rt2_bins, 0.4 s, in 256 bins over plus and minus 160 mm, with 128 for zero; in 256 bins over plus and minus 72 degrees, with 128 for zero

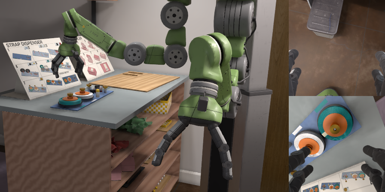R 479 -467 158, 5 -27 -96, 98 17 0, 90, tips 19 -53 146, 18 53 147, -18 53 147, -18 -53 147. L 425 541 133, 30 30 -91, 82 -57 8, 126, tips 18 74 147, 18 -74 147, -18 -74 147, -18 74 147. Base. Camera 792 1107 449, -40 -89 -24, -92 40 3

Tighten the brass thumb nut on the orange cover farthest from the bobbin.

0 130 129 136 122 127 139 73 128 128 128 128 128 128 128 128 128 128 128 128 128 128 128 128 128 128 0 128 128 128 128 128 128 128 128 128 128 128 128 128 128 128
